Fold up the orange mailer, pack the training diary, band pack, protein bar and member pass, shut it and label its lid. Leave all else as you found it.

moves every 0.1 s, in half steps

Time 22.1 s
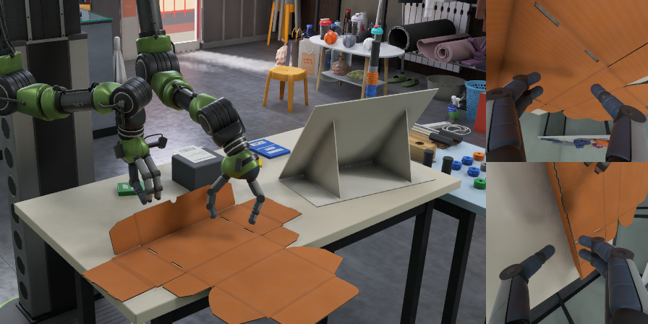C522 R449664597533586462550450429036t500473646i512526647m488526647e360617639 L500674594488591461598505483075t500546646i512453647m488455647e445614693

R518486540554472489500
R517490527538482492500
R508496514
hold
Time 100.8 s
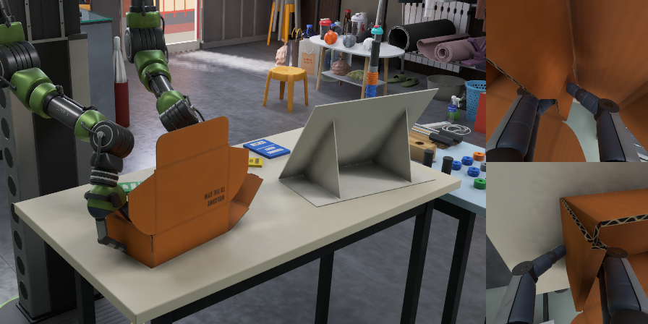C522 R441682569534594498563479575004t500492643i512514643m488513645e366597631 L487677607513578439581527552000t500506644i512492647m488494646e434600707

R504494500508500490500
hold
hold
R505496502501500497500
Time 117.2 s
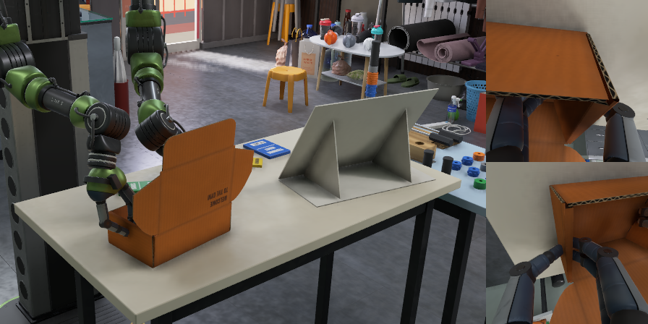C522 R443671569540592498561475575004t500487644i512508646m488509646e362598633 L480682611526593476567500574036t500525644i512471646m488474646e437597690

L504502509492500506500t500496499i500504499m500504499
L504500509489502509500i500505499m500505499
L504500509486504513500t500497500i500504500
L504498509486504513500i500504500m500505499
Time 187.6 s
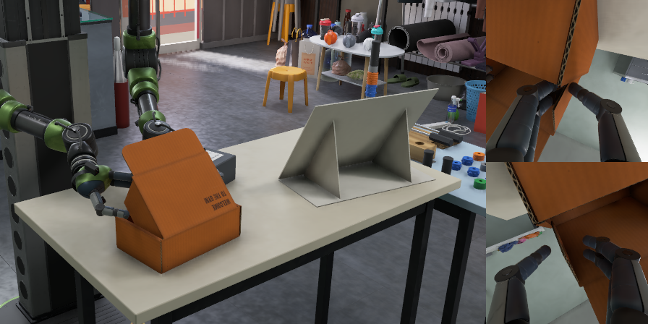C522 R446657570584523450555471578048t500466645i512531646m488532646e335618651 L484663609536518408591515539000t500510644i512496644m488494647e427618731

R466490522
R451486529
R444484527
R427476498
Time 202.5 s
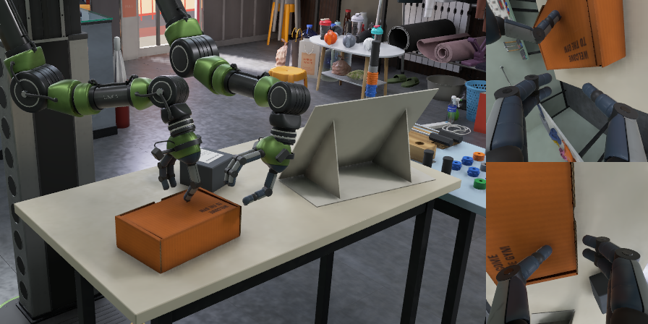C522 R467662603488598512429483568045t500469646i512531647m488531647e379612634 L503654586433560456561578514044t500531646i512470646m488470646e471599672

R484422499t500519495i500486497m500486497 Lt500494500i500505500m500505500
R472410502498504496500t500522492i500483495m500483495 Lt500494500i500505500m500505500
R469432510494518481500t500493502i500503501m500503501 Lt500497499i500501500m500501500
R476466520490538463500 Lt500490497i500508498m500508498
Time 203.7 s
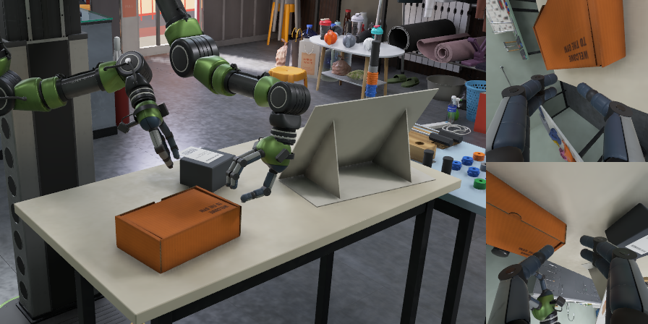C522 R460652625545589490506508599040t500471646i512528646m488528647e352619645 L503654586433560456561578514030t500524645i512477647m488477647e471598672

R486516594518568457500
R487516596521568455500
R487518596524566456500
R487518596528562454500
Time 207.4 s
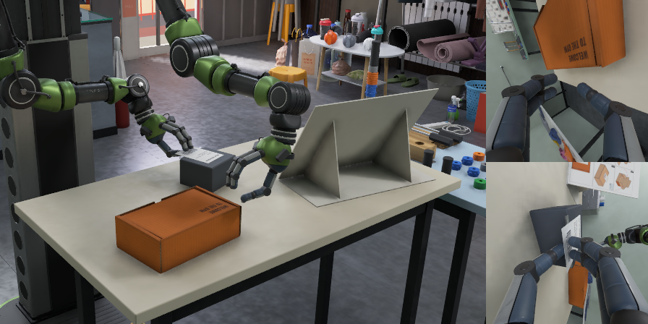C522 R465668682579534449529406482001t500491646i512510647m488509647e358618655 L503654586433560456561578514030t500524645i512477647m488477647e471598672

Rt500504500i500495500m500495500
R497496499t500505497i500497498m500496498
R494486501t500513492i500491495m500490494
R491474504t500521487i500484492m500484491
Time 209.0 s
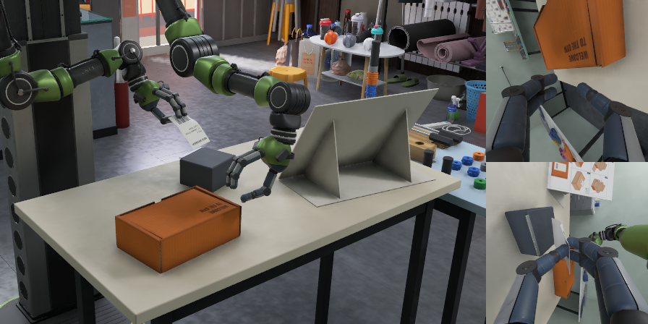C522 R460644685579534449529406482000t500496643i512507646m488506646e356618654 L503654586433560456561578514030t500524645i512477647m488477647e471598671

R456476432500508500500
R456474393500510500500t500517491i500481490
R472480370500510500500
R487488356500510500500
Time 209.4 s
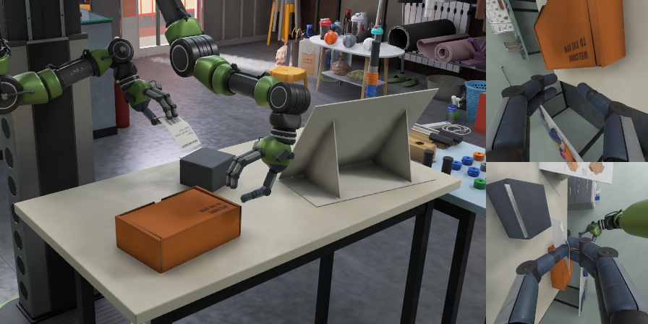C522 R455641670577535446528406480000t500496643i512507646m488506646e348619647 L503654586433560456561578514030t500524645i512477647m488477647e471598671

R497492352500508500500 L496498502499496498500
R503496352499508498500 L493496508486476493500
R505496353499508498500 L487490515471454489500
R508496354497508499500 L479486521466434493500
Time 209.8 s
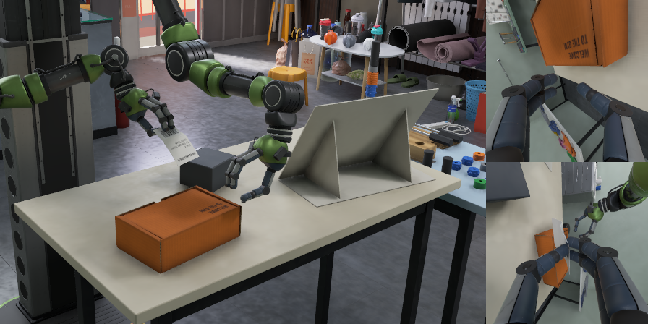C522 R455640644574535443528406478000t500496643i512507646m488506646e339619643 L503654586441559445562577516030t500524645i512477647m488477647e466604678

R509496355497508499500 L476478520469424505500
R513498354497508499500 L476478515484422523500
R515500350499508498500 L478480510497424537500
R517502349500508500500 L480480505509430549500
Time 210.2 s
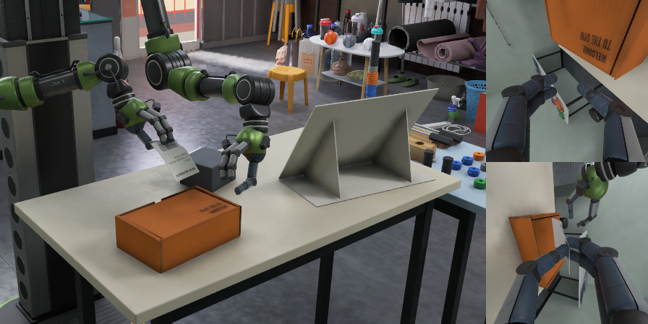C522 R457640622572534440527406478000t500496643i512507646m488506646e337619645 L500650588465548420549583528030t500524645i512477647m488477647e452614692

R518502351500508500500 L482482504516436554500
R519500353499510498500 L483480501520440559500
R518500360499512498500 L483482501524444562500
R513500402 L483482501524444562500
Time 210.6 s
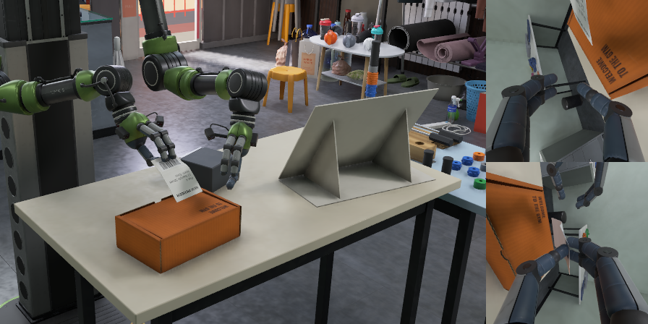C522 R461640593569534436525406476000t500496643i512507646m488506646e344619645 L497647588484548414500587549030t500524645i512477647m488477647e450615693

R505500449 L485484500522444563500
L484484499521442561500
L484484499521442561500
L483484497518442560500
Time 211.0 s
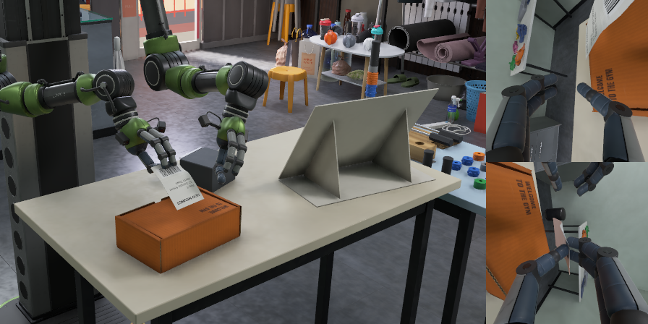C522 R462640587567534435524406476000t500496643i512507646m488506646e347619645 L495644588495555417452572551030t500524645i512477647m488477647e451614691

L485486496516440559500
L486488493513438558500
Rt500516492i500480489m500482491 L486490493513436558500
L484490494512434556500
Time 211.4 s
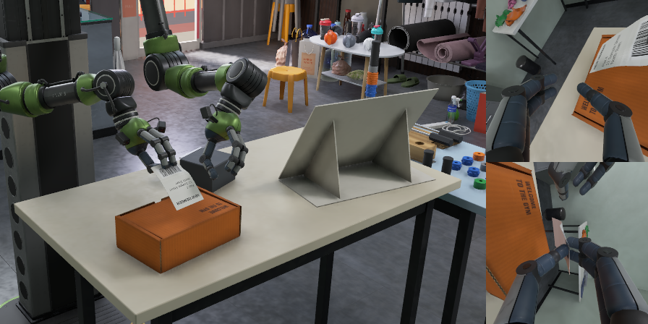C522 R462640587567534434524406476000t500496643i512507646m488506646e347619645 L493643587503561421420549534030t500524645i512477647m488477647e451614691

L484490494511434554500
L484492494513432553500
L485494491515432552500
L484494490521432550500
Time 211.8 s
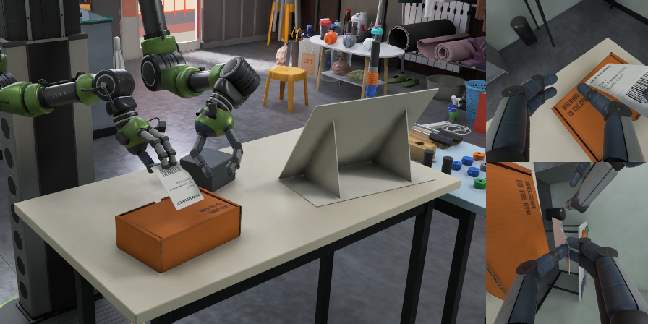C522 R462640587567534434524406476000t500495644i512507646m488506646e347619645 L491641586513571431401514495030t500524645i512477647m488477647e449615692

L486494489526434548500
L487496486534436546500
L487498486541438543500
L489500485550444539500
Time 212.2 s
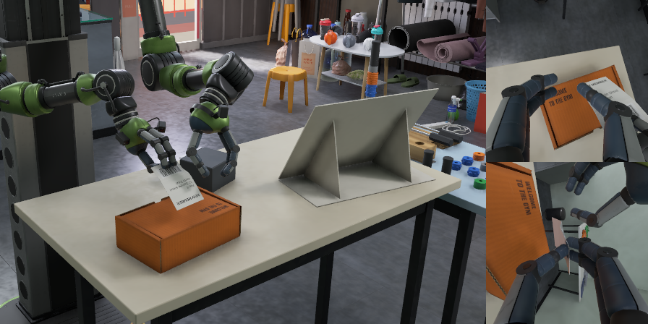C522 R462640587567534434524406476000t500495644i512507646m488506646e347619645 L489641584515584448407493463030t500524645i512477647m488477647e450613688

L491500484560450534500
L493502484567456531500
L493504484568462528500
L495502489548476520500
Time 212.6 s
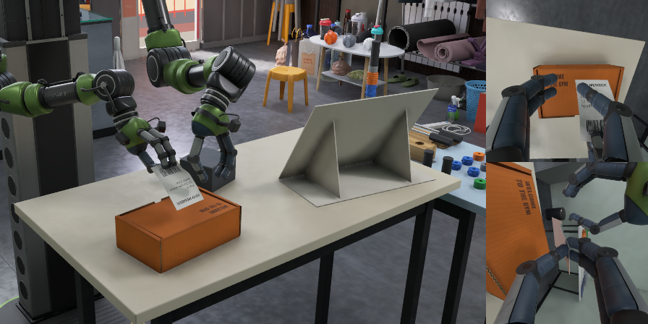C522 R462640587567534434524406476000t500495644i512507646m488506646e347619645 L488643581504599489426496433030t500524645i512477647m488477647e456606673

L496498495526488510500
L497496503508496503500
L497496503
hold
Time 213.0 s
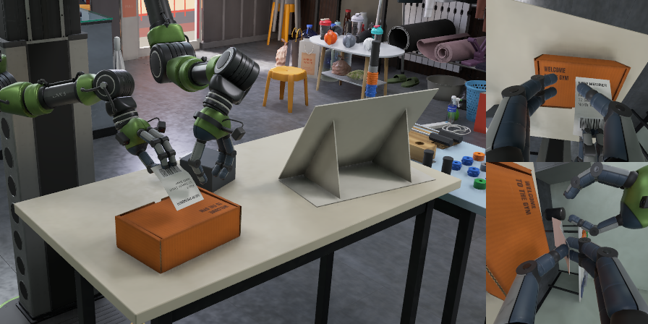C522 R462640587567534434524406476000t500495644i512507646m488506646e347619645 L487643581500600501430500428030t500524645i512477647m488477647e458602668

hold
hold
L500500500
L501500502
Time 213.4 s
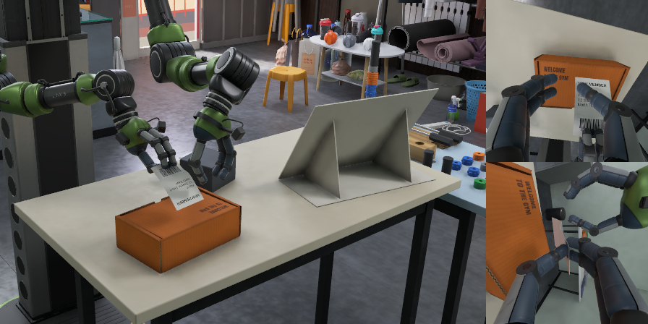C522 R462640587567534434524406476000t500495644i512507646m488506646e347619645 L487643581500600500430500428030t500524645i512477647m488477647e458602668

hold
hold
hold
R501528502 L479512492
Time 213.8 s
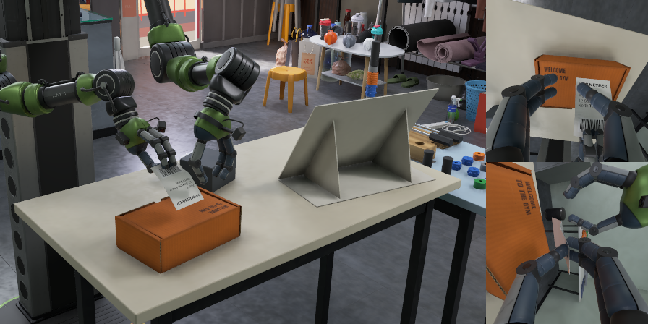C522 R462640587567534434524406476000t500495644i512507646m488506646e347619645 L488643581500600500430500428030t500524645i512477647m488477647e458602668

R503554501498498501500 L459526483500498500500
R499572503 L443542475
R493568508 L439550473
R484562514 L450558477
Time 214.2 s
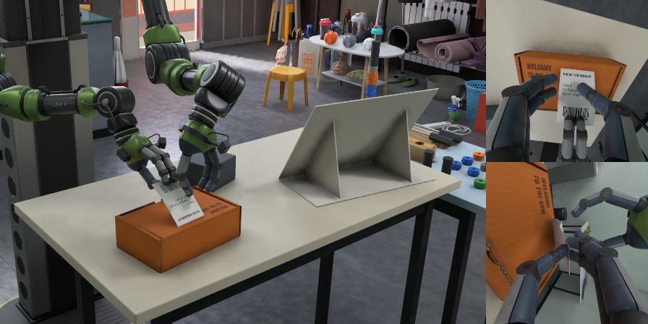C522 R462652587568534435525406477000t500495644i512507646m488506646e346619645 L479650576500600501431500428030t500524645i512477647m488477647e455603667

R482556519 L461562482
R487540515 L477564493
R493520510 L488560499
L495548502
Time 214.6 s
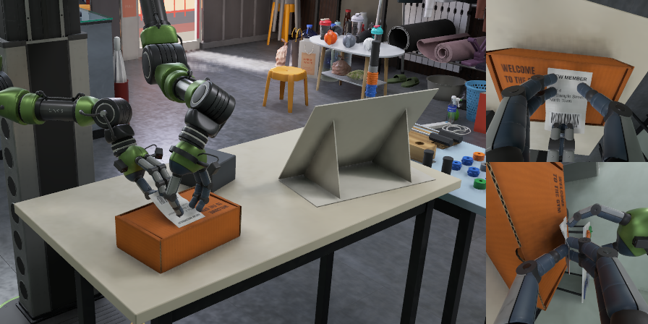C522 R460658589568534435525406477000t500495644i512507646m488506646e344619646 L475661575500600501431500428030t500524645i512477647m488477647e453603666

L497532503
Rt500515492i500480488m500482490 L497516503
hold
hold
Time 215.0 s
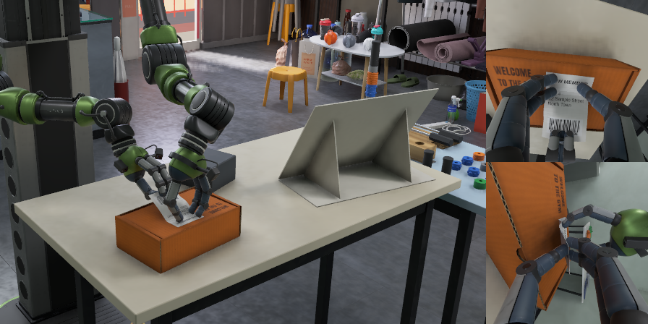C522 R460658589568534435525406477000t500495644i512506646m488506646e344619646 L475663575500600500431500428030t500524645i512477646m488477647e452603667

Rt500512495i500485492m500486493
Rt500504499i500495498m500495498
Rt500499500i500501500m500501500
Rt500498500i500502500m500502500
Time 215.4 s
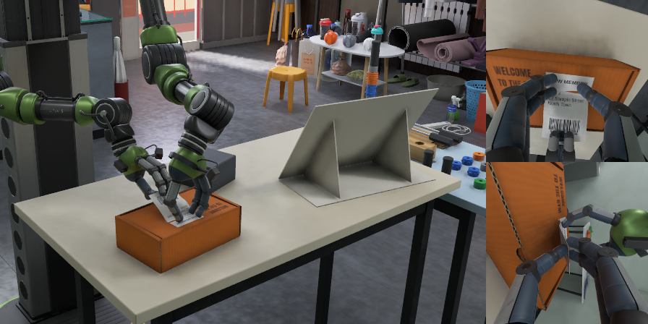C522 R460658589568534435525406477000t500493644i512508646m488507646e344619646 L475663575500600500431500428030t500524645i512477646m488477647e452603667

Rt500497500i500503500m500503500
Rt500496500i500504500m500504500
Rt500491500i500506500m500507500
Rt500490500i500506500m500506500
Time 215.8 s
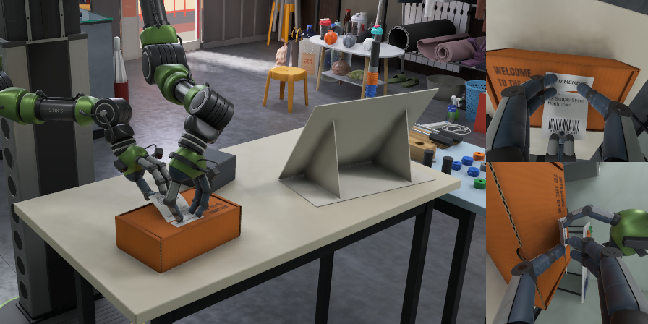C522 R460658589568534435525406477008t500487644i512512646m488512646e344619646 L475663575500600500431500428030t500524645i512477646m488477647e452603667

Rt500490501
Rt500493501
Rt500496501m500501500 Li500499501
Rt500498501
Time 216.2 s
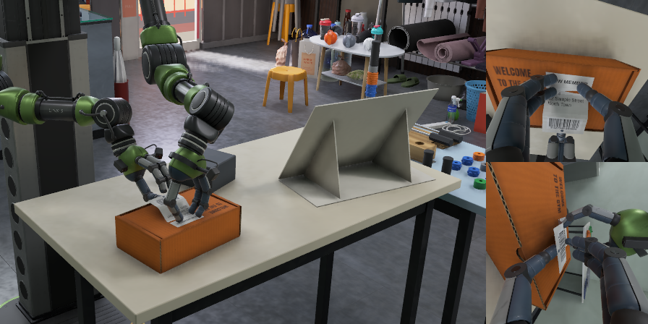C522 R460658589568534435525406477019t500480645i512516646m488515646e344619646 L475663575500600500431500428030t500524645i512477646m488477647e452603667

Rt500499501
Rt500500501i500500501
R496500502t500501500
R484500514t500502500
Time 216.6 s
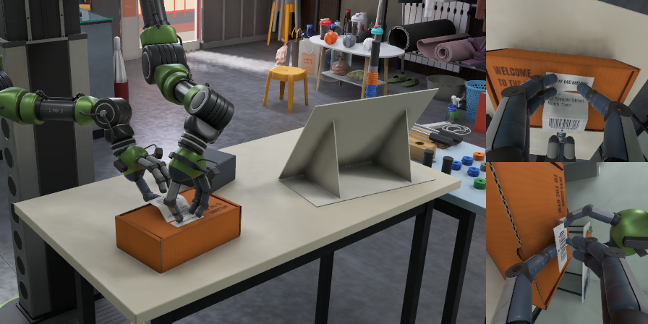C522 R460658589568534435525406477019t500480646i512516647m488515646e344619646 L475663575500600500431500428030t500524645i512477646m488477647e452603667

R469500529t500502500
R450500549t500502500
R433498566t500503499
R421492578 L502506499i500499502
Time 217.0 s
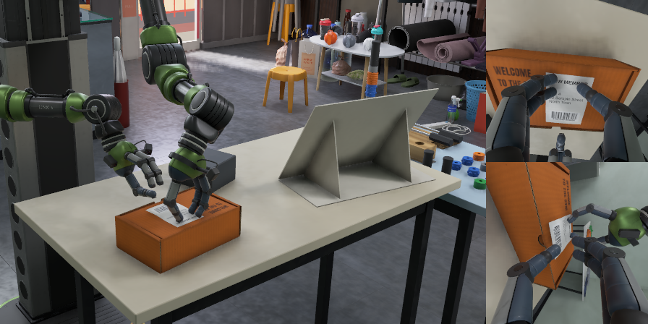C522 R451658598568534435525406477016t500482646i512516647m488515646e335619648 L475663575500600500431500428030t500524645i512477646m488477647e452603667

R415486578 L505506498
R409474557 L496506506t500501501
R409468528 L484508518i500499501
R433474508 L468508532
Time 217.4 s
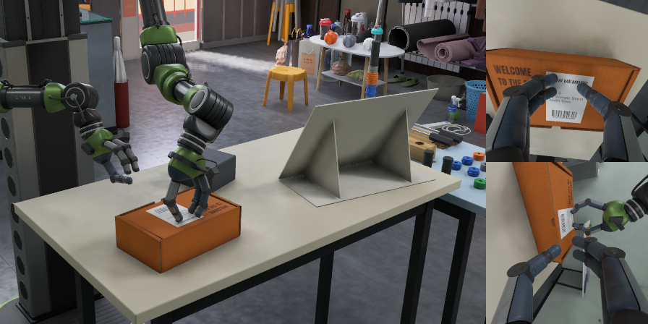C522 R436654606568534435525406477016t500483645i512516647m488515646e318615648 L474663575501600500431500428030t500524646i512478647m488477647e452603667

L458508543t500500499i500498501
R490494502 L454508549
L456508548
L457508546i500497501
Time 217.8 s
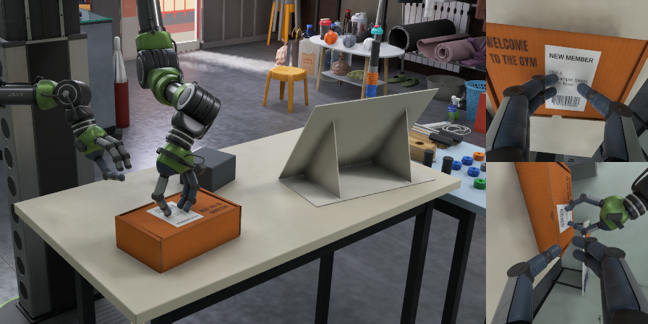C522 R433653606568534435525406477016t500483645i512516647m488515646e314614649 L467664582501600500431500428029t500524645i512478647m488477647e447609675

L457508546
L456508544t500500501i500496501
L460508542
L472506530i500496501
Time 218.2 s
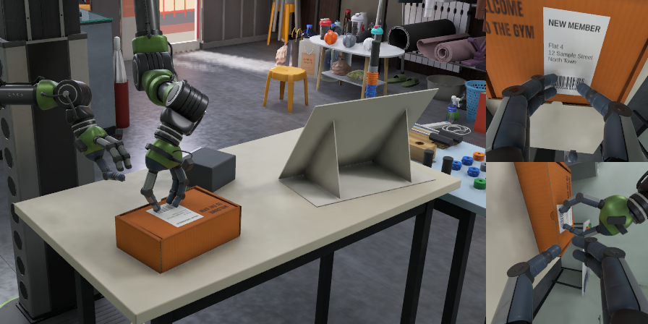C522 R433653606568534435525406477016t500483645i512516647m488515646e314614649 L461664588501600500431500428030t500524645i512478647m488477647e443612682

Li500496501
L495506509
hold
Lt500501500
R496498502t500496500i500505499m500505500 L498502505t500505500i500493501m500496500
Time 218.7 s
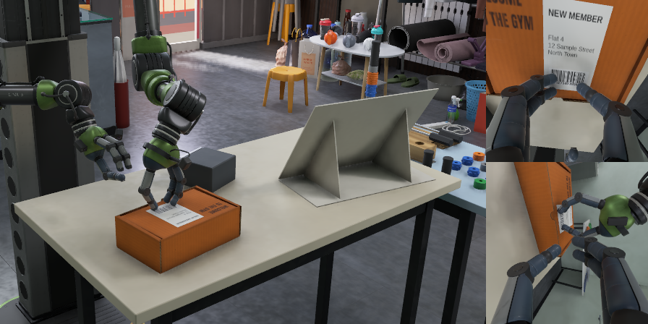C522 R433653606568534435525406477016t500483645i512516647m488515646e314614649 L459664589500600500431500428030t500524646i512477647m488477647e442613684

R484492499t500488500i500512499m500513500 L498486505t500510500i500488501m500492500
R474486496 L501462508t500511500i500487501m500493500
R477486497i500508500 L517422519t500506500i500491500
R487490500m500503500 L536392536t500501500i500501499
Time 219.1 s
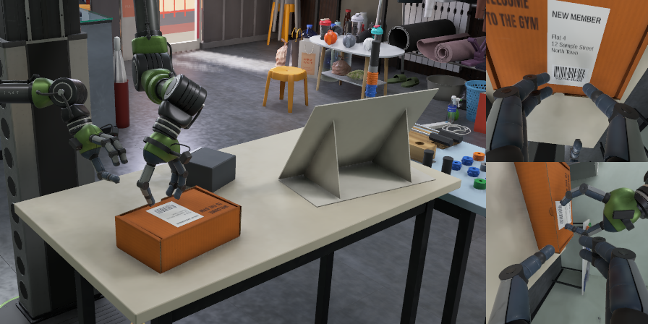C522 R430651605568534435525406477038t500472645i512527646m488527646e311612650 L460659590500600500431500428049t500534645i512465647m488470647e443613684

L549380564t500498500i500504499
L555386583
L553416588
L547448575
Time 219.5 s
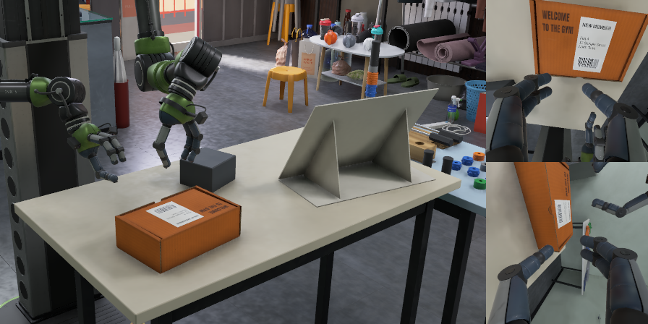C522 R430651605568534435525406477040t500471645i512528646m488528646e311612650 L468640602500600499431500428046t500532646i512469646m488469647e445614688

L529478550i500501500
L514492526
R498500501
hold
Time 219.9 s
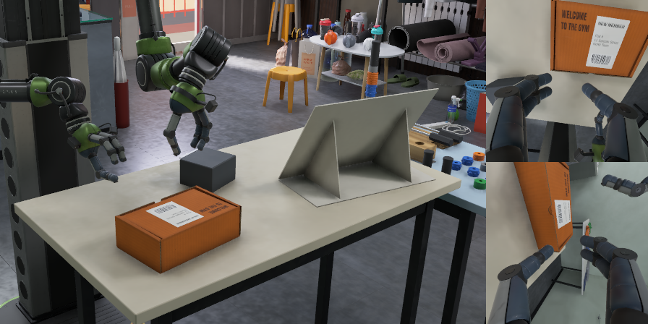C522 R430651605568534435525406477040t500471645i512528646m488528646e311612650 L472637609500600500431500428046t500532646i512469646m488469647e445615690

hold
hold
hold
hold
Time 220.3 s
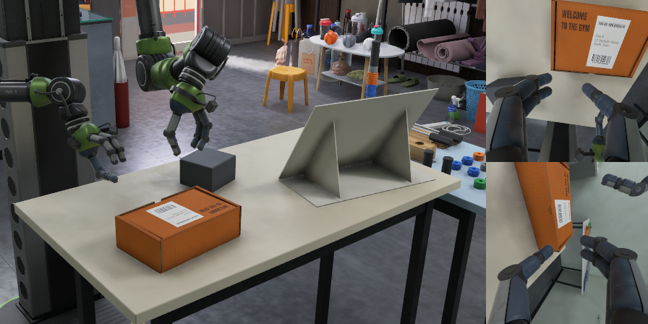C522 R430651605568534435525406477040t500471645i512528646m488528646e311612650 L472637609500600500431500428046t500532646i512469646m488469647e445615690

hold
hold
hold
